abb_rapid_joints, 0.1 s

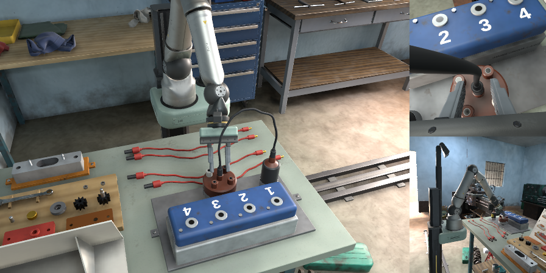R joints -5 18 -1 123 -92 11 106, 588 -4 136, 63 -15 -76, -23 -97 0, 36. Torso joints 527. Base. Camera 1272 -255 819, -76 23 -61, 29 96 -1
MoveAbsJ [-5.1,18.4,-1.0,123.2,-91.9,11.1,105.8], vmax, fine, tool0;
g_MoveTo 36.2;
Set_torso [526.9];
Set_base [0.0,0.0,0.0];

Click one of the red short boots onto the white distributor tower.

MoveAbsJ [-5.0,14.9,0.1,124.9,-82.7,12.3,97.3], vmax, fine, tool0;
Set_base [0.0,0.1,0.0];
